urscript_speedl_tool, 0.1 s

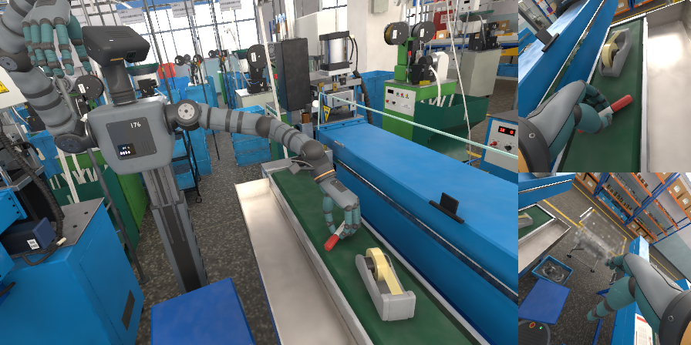R -369 -5 602, 0 100 0, 20 0 -98, 96, tips 15 -12 123, 21 106 124, 4 106 125, -13 107 122, -28 104 102. L 140 472 600, -14 98 -15, -70 0 71, 11, tips 16 -37 122, 20 -63 125, 4 -63 124, -13 -61 122, -28 -62 109. Camera 1420, -6 42 91, 99 14 0

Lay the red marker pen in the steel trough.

speedl(in_tool([0.000, 0.000, 0.000, 0.00, 0.00, 0.00]), a=5) # right
rq_move(0) # right
set_thumb([0.000, 0.000, 0.000]) # right
set_index([0.000, 0.000, 0.000]) # right
set_middle([0.000, 0.000, 0.000]) # right
set_ring([0.000, 0.000, 0.000]) # right
set_little([0.000, 0.000, 0.000]) # right
speedl(in_tool([0.019, 0.002, -0.083, 0.00, 0.00, 0.00]), a=5) # left
rq_move(255) # left
set_thumb([-0.004, 0.032, 0.015]) # left
set_index([0.003, -0.010, 0.005]) # left
set_middle([-0.001, -0.010, 0.006]) # left
set_ring([0.000, 0.000, 0.000]) # left
set_little([0.000, 0.000, 0.000]) # left
